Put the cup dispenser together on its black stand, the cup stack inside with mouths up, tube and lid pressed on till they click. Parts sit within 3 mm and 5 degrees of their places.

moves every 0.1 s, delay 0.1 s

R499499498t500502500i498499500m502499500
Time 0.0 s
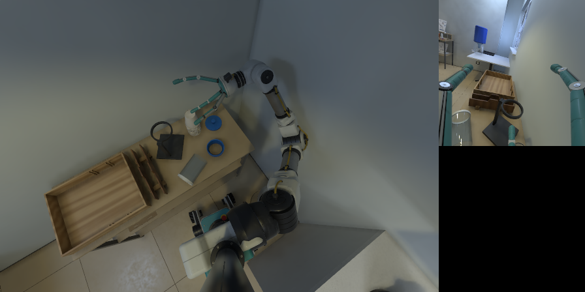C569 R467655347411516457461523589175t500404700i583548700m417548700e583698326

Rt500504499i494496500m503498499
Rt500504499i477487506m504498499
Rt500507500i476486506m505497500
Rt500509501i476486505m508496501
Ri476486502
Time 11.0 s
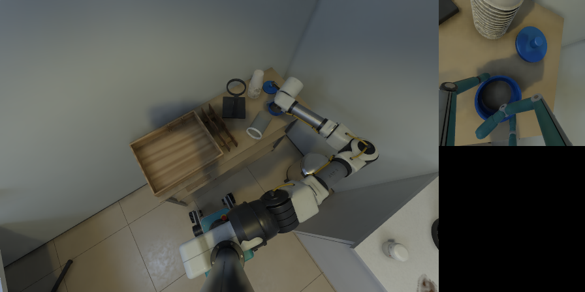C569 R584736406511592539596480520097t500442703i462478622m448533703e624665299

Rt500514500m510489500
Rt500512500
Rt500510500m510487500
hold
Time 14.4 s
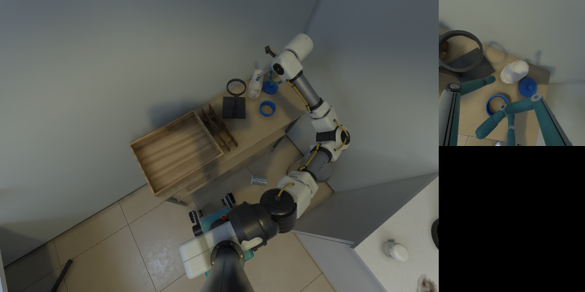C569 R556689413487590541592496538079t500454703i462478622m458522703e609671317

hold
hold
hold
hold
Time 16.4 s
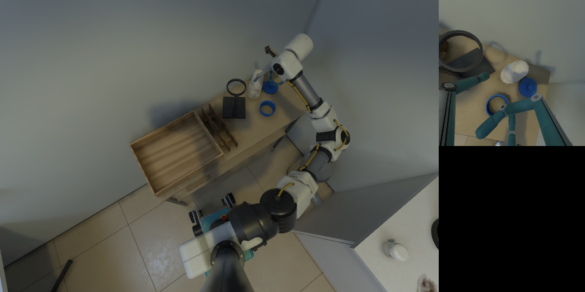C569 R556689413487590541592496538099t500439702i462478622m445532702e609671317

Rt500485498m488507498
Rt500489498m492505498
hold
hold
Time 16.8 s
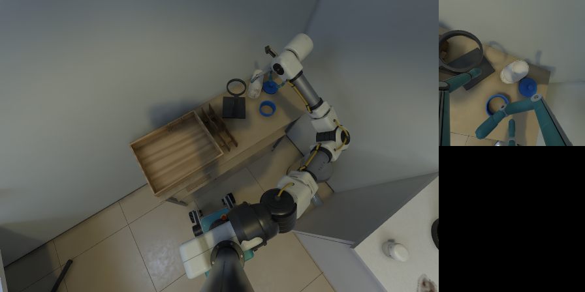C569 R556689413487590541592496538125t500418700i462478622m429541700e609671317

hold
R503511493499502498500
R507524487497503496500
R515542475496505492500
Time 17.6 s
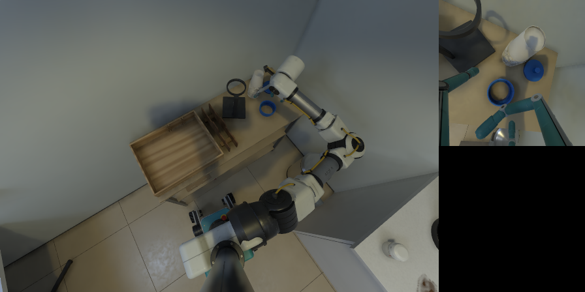C569 R567709400504592539594483531127t500417699i462478622m428541699e621666304

R509534492
R502522500
hold
hold
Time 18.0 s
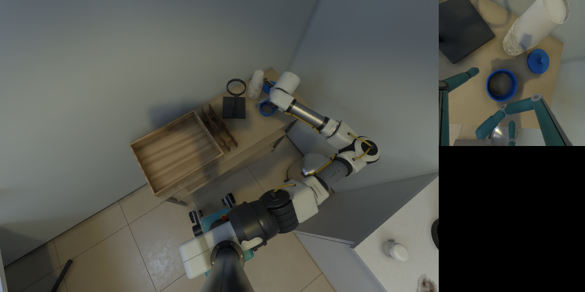C569 R569719398506592540593480531127t500417699i462478622m428541699e624663300

hold
hold
R500510504500500499500
R501521508
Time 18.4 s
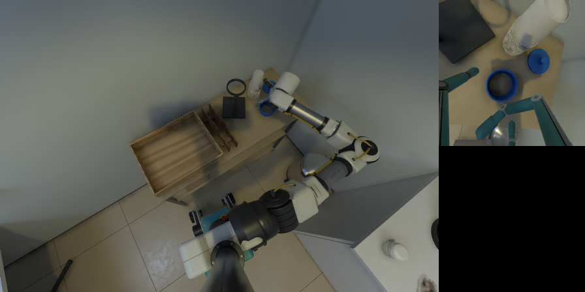C569 R569719399506592540593480531127t500417699i462478622m428541699e624663300

R502534514
R503538516
R502535515
R501529511
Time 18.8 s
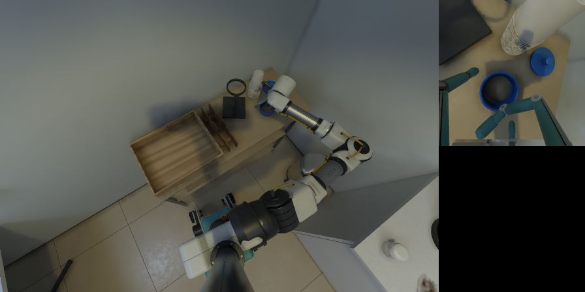C569 R570732404507592539593480531127t500417699i462478622m428541699e621670303

R500516507
R500506503
R500500500
hold
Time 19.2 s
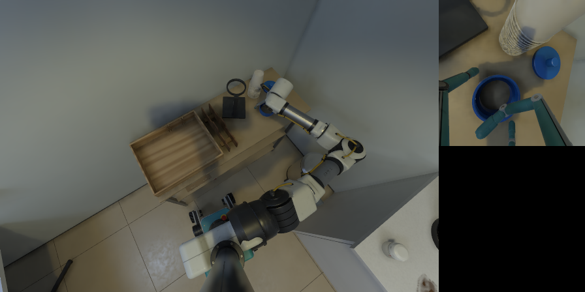C569 R571736406507592539593480531127t500417699i462478622m428541699e620673303

hold
Rt500507501m507496501
Rt500515503m513493503
Rt500515502m513493502
Rt500515502m513493502
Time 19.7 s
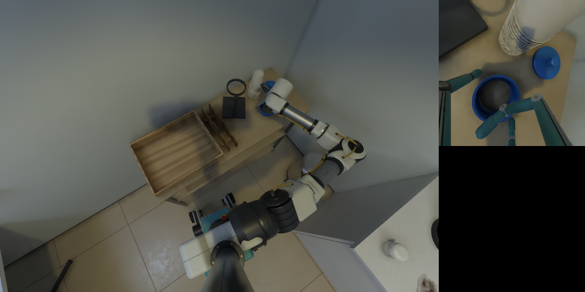C569 R571736406507592539593480531109t500431702i462478622m440535702e620673303

Rt500515501m513492501
Rt500513501m512492501
Rt500511500m512492500
Rt500512500
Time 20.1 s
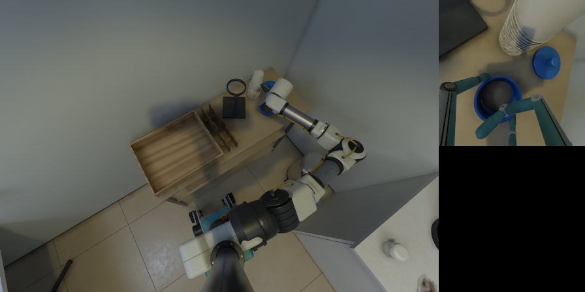C569 R571736406507592539593480531096t500441703i462478622m448532703e620673303

Rt500513500m510490500
Rt500511500m509488501
hold
hold
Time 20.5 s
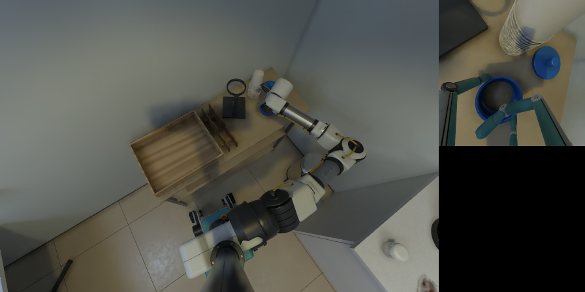C569 R571736406507592539593480531095t500444703i462478622m448534703e620673303

Rm511487500
R499496499
R500482499500499500500
R500465499501496500500
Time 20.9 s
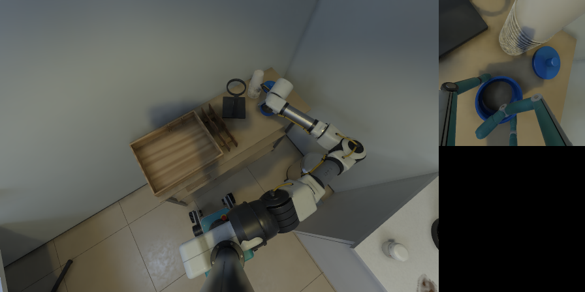C569 R570735406507592539593480531095t500444703i462478622m448534703e620672303

R499448500501489501500
R497439501501482502500
R492430504501478502500e501483502
R486423508501476502500
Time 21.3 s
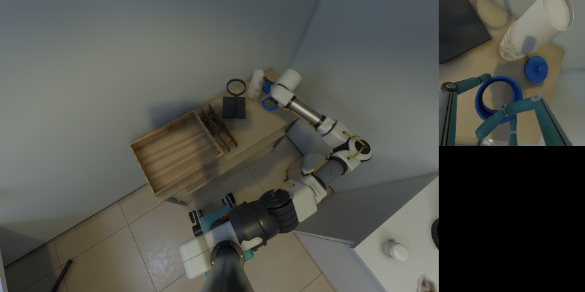C569 R569717407499591541586480546095t500444703i462478622m448534703e622666302

R478418511501478501500
R470420511500480501500
R456430510500484500500
R443443507499488500500e449504551
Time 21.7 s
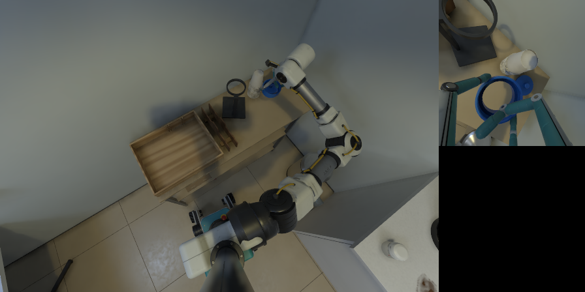C569 R559690411487591540573481566095t500444703i462478622m448534703e611670314

R428463504500492499500e451497545
R419480502500495499500e454493538
R417495499500496499500e458493531
R421503498500497499500e459496527
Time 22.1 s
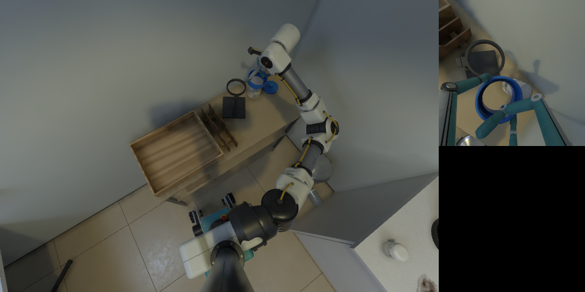C569 R537681412485591538567481571095t500444703i462478622m448534703e599668326

R438508498499497499500
R457510498499497498500
R478507498
R491503498
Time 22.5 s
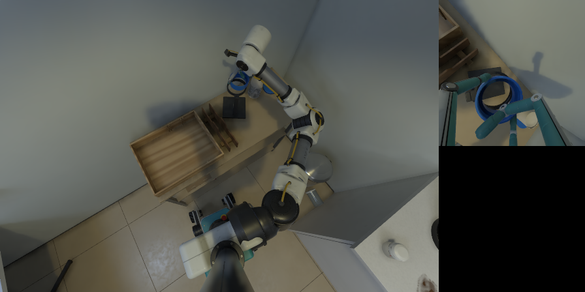C569 R517685412486592536564481574095t500444703i462478622m448534703e585668335

R498500498500499500500
hold
hold
hold
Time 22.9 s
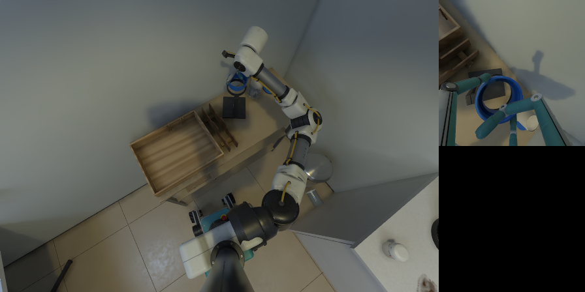C569 R516685412486592536564481575095t500444703i462478622m448534703e585668335

R500500498
R499503498
R499505498499500500500
R499506498
R500506498
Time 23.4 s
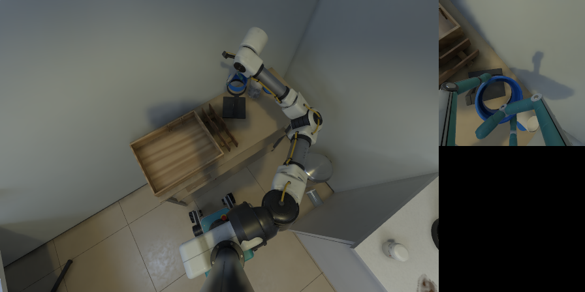C569 R516686412486592536564481575095t500444703i462478622m448534703e585669335

R500506498499500500500
R500505498
R499505498
R499505498
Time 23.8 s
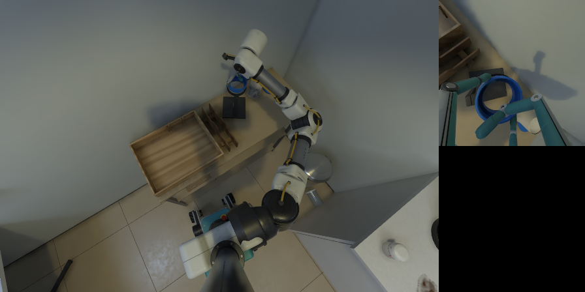C569 R517689411485593534564482575095t500444703i462478622m448534703e585670334

R499505498
R499505498
R499506499
R499506499
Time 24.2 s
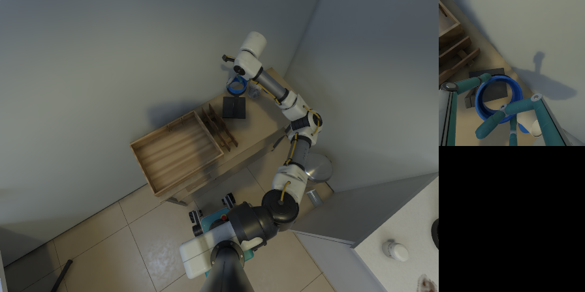C569 R516691411485593535564482575095t500444703i462478622m448534703e586671334

R500506499
hold
hold
R499498499
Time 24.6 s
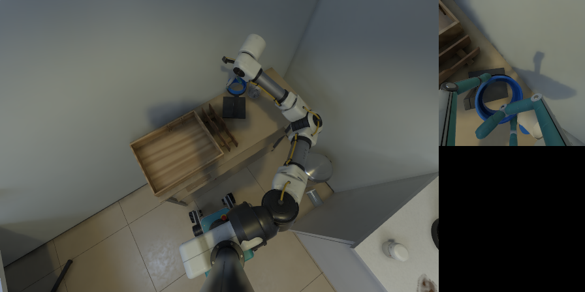C569 R516693412486593535564482575095t500444703i462478622m449534703e586672334

hold
hold
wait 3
Rt500491498m490506499
Rm487507498
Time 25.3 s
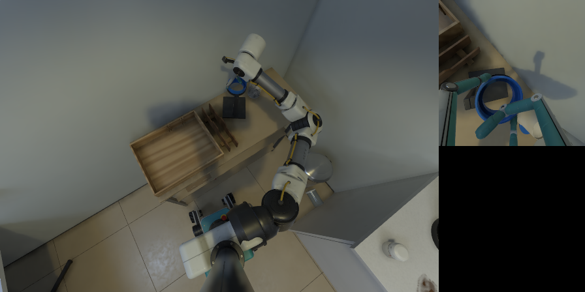C569 R516693412486593534564482575095t500443703i462478622m449535703e586671334

Rt500490498m487507498
Rt500490498m490505499
Rm496500499
Rt500496499m499497499
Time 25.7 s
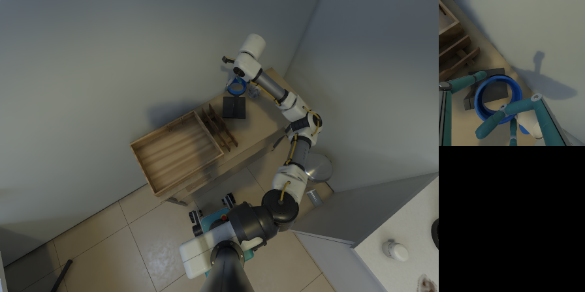C569 R516693412485593534564482575113t500432700i462478622m435542701e586671334

hold
hold
Rm500499500
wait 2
R501483496500501502500
R503468493499502504500e505485500
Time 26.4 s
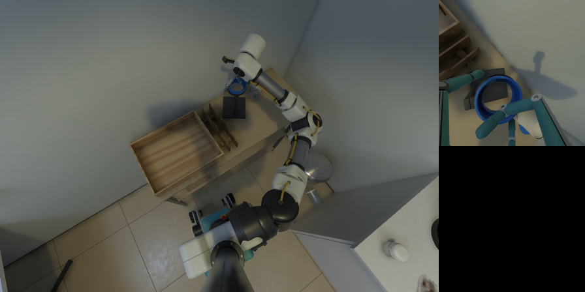C569 R516692411485593534564482575115t500428699i462478622m434538700e586671334

R507459492497505510500e513478496
R513463495495508516500e519482492
R532471503490513524500e529490484
R551479511485518530500e534496479
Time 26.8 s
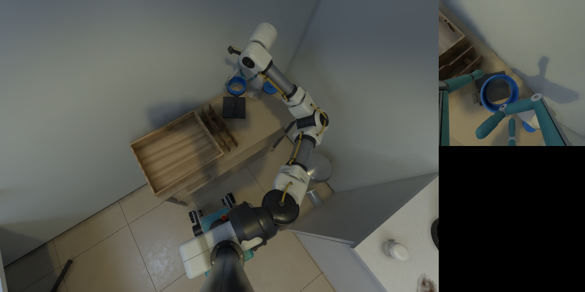C569 R519681410476591532570493571115t500428699i462478622m434538700e590666333

R571487519479523533500e535496477
R580494521475527534500
R580508520471529533500
R574522515468532532500
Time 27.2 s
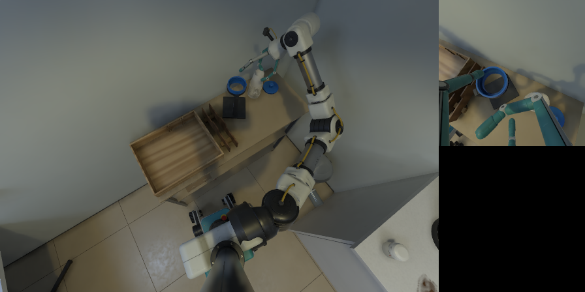C569 R543677416446582519580544540115t500428699i462478622m434538700e602664324

R565538509466533530500
R558549504464535529500
R551558499463535528500
R546564496462535527500
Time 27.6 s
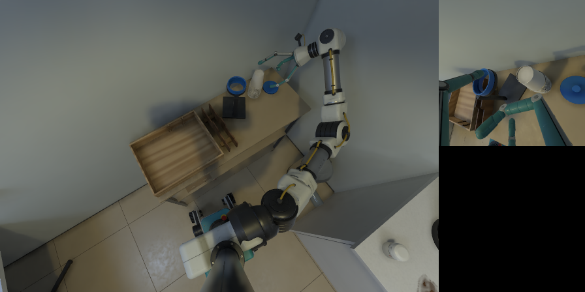C569 R563691419425565514563576484115t500428699i462478622m434538700e608667319

R541567494462535527500
R538568493463535527500
R533564492465534527500
R527558493468531526500
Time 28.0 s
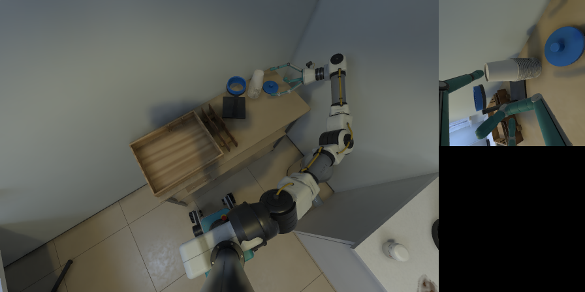C569 R574711418415548521526573437115t500428699i462478622m434538700e612672313

R513546495474526522500
R499535499481520518500
R485526503488513512500
R479520505494508507500
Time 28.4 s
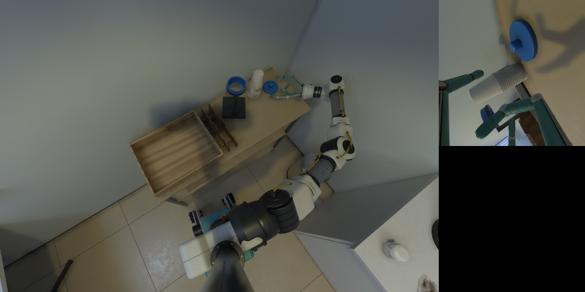C569 R578727419412533535485550415115t500428699i462478622m434538700e615680307

R481513505
hold
R497500499500500500500
hold
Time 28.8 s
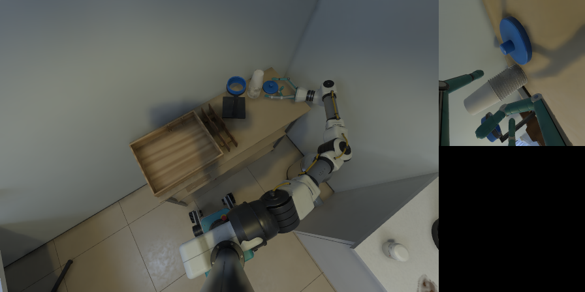C569 R573731421413531537481548414115t500428699i462478622m434538700e614682307

R499498497
R496498498
R487501501
R474506506
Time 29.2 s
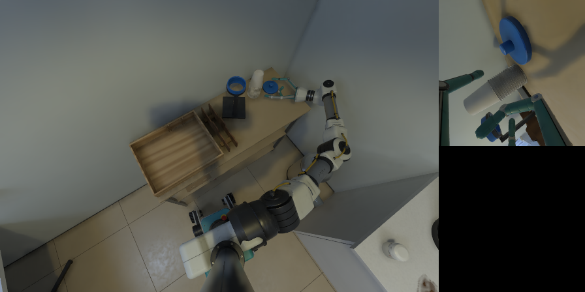C569 R572731421413531537481547414115t500428699i462478622m434538700e613683308

R461511512
R454512515500500499500
R457511514
R465510511
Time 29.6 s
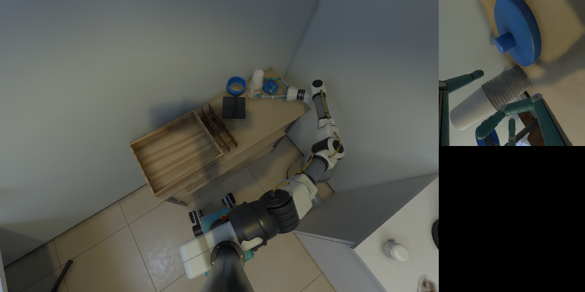C569 R559736426413532536481547414115t500428699i462478622m434538700e609687311

R479505506
hold
R497499499
R499498498
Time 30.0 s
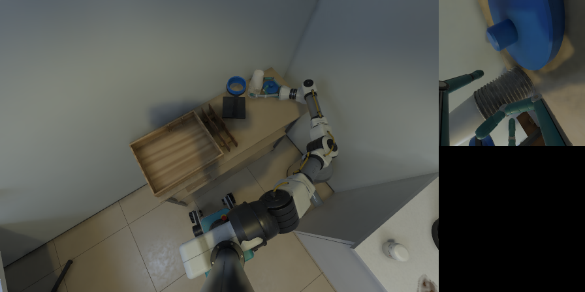C569 R554737428413532537481547414115t500428699i462478622m434538700e606689312

hold
Rt500512501m506496500
Rt500515501m513492502
Rt500515501m513493502
Rt500515500m513493501
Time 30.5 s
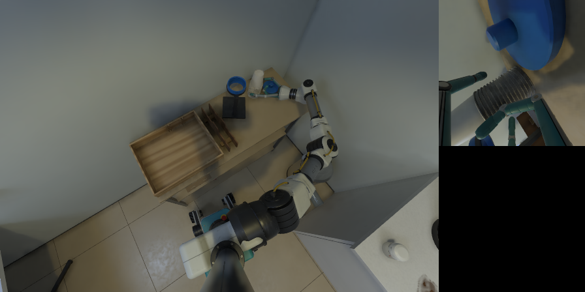C569 R553738428413532537481547414103t500438700i462478622m440534700e606689312

Rt500514500m513493501
Rt500514499m512492500
Rt500514499m512492500
Rt500514498m512492499
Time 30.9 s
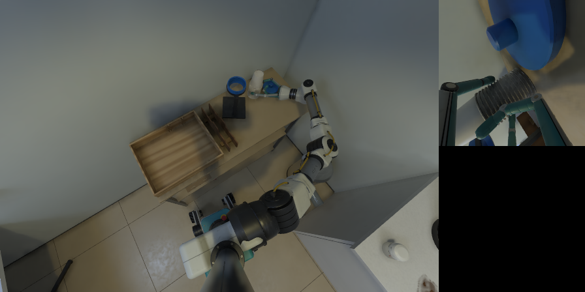C569 R554737428413532537481547414082t500455700i462478622m454527702e606689312

Rt500514498
Rt500514498
Rt500514498
hold
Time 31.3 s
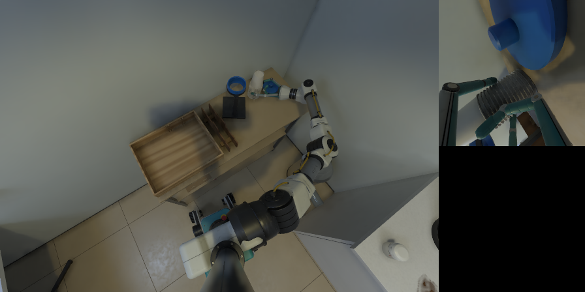C569 R554737429413532537481548414080t500459699i462478622m455530702e606689313

hold
R499485497502499499500
R499470497505497499500
R498456496511494498500
R497450493518490496500
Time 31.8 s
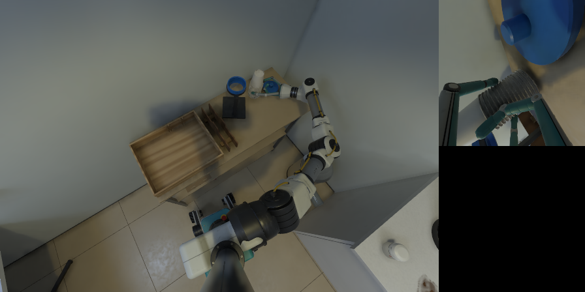C569 R553730428412531536484552416079t500461699i462478622m456532702e608687311

R494442488526486495500
R492432482533483494500e509483497
R491423478538482495500
R490419475541482495500
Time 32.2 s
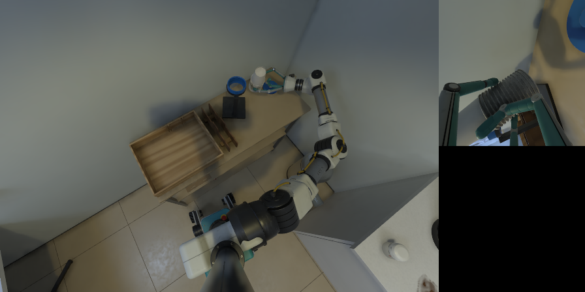C569 R551709423408526530502578438078t500462699i462478622m456532702e613681309

R489419475542484496500
R487422475543485497500
R484428477544487498500
R482434478544488499500
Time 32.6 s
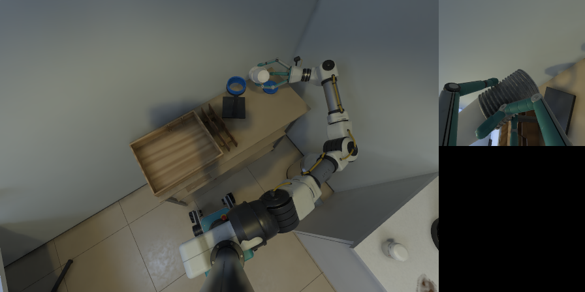C569 R547685416405518524513597479078t500462699i462478622m456532702e616676307

R478443480545489500500
R477449482545491501500e497507501
R473458483545493501500e491520505
R471465485545495502500e486530506
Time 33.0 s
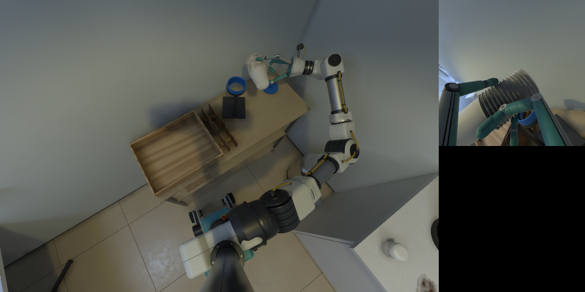C569 R540665410402507519513594532078t500462699i462478622m455532702e618676305

R469473487546497502500e480539508
R469479489546499503500e478539508
R470483490546500503500
R473486491546502503500
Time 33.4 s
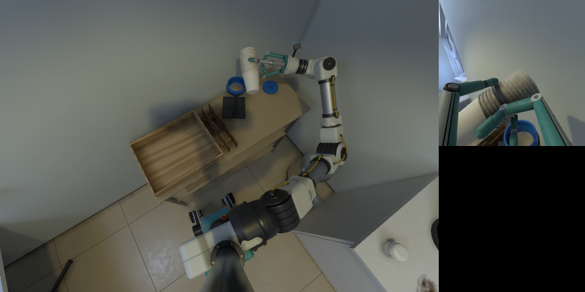C569 R530655406401496516510563577079t500462699i462478622m455532702e613686307

R476490492546504503500
R481492494545505504500
R486496495545507504500
R491499496544508504500
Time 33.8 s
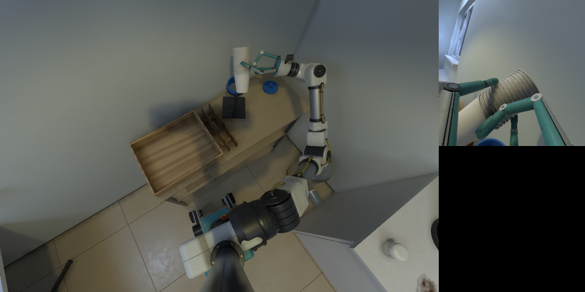C569 R522651404403482515513509599079t500462699i462478622m455532702e601702309

R495503497543510504500e469533501
R498506497541510504500
R499509498534509503500
R499510499525507502500
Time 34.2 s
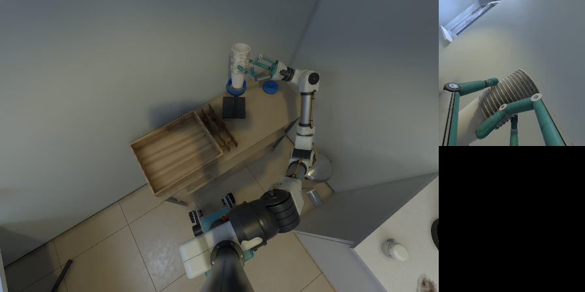C569 R521652403405472515524467591079t500462699i462478622m455532702e594711309

R499507499514504501500
hold
R499499498502501500500
hold
